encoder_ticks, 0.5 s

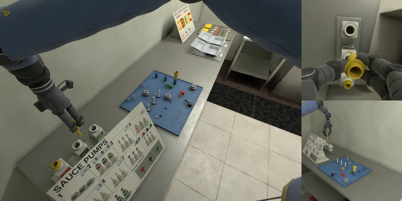R joints 112 2 -122 66 -73 36 -29, 906 56 251, -8 0 -100, -100 -1 8, 13, tips 0 -18 176, 15 18 178, -15 18 178. Torso joints 726. Base. Camera 479 162 729, 35 -58 -74, -85 -52 1
3318,2074,663,2797,1219,2457,1719,13,0,-18,176,15,18,178,-15,18,178,726,0,0,2048

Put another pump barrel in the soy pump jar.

3308,2035,645,2768,1246,2468,1741,0,0,-9,173,15,10,175,-15,12,176,726,0,0,2048
